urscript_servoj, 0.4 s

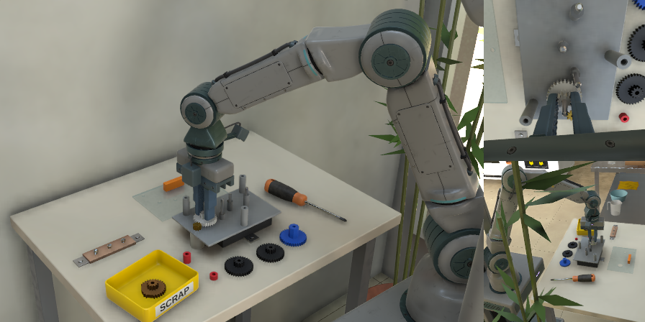R joints -51 20 -18 104 8 58 111, 441 282 915, -1 1 -100, -99 -15 0, 15. Torso joints 398. Camera -422 875 1617, 68 -54 -49, -61 -79 2
servoj([-0.8831, 0.3429, -0.3099, 1.8097, 0.1315, 1.0085, 1.9430])
rq_move(219)
set_torso([0.398])

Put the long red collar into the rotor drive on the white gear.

servoj([-0.8841, 0.3380, -0.3107, 1.8036, 0.1290, 1.0190, 1.9455])
rq_move(184)
